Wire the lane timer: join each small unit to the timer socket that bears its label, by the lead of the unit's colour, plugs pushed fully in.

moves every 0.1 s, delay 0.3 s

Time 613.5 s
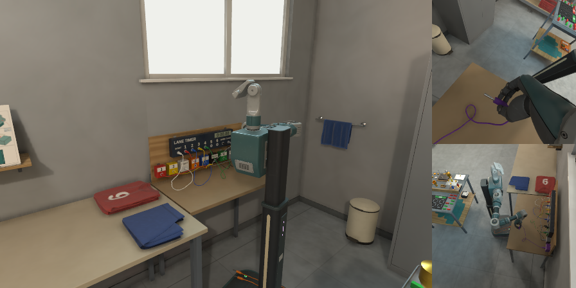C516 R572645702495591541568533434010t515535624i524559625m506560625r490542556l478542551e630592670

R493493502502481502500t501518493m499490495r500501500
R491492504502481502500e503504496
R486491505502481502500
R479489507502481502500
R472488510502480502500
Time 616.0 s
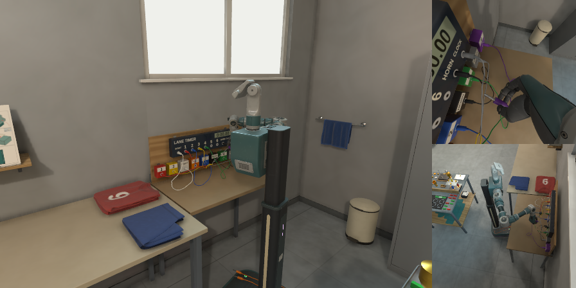C516 R525636723446583510579547538010t515534624i524558625m506559625r490543556l478542551e609587685

R476512523500487502500
R487507513500492501500
R496502504
hold
hold
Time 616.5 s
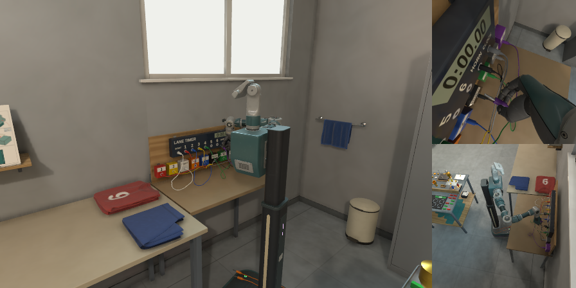C516 R513641733443582497568550554010t515534624i524558625m506559625r490543556l478542551e600587689

hold
hold
hold
hold
hold
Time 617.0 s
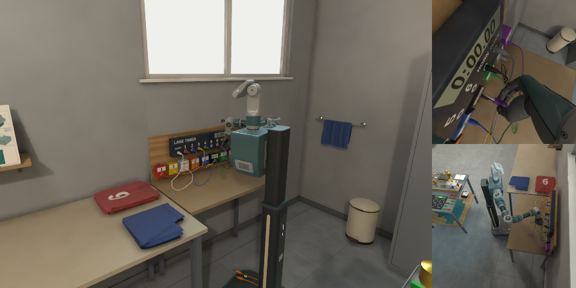C516 R513641733442582497567550555010t515534624i524558625m506559625r490543556l478542551e600588689

hold
hold
hold
hold
hold
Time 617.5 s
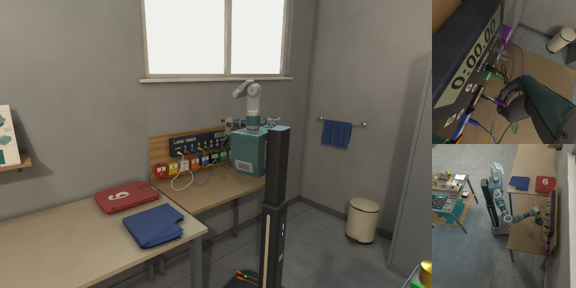C516 R513641733442582497567550555010t515534624i524558625m506559625r490543556l478542551e600588689

hold
R497497504497499498500
R494495510495498496500
R492495512493497495500
R494496510493497495500e479492505
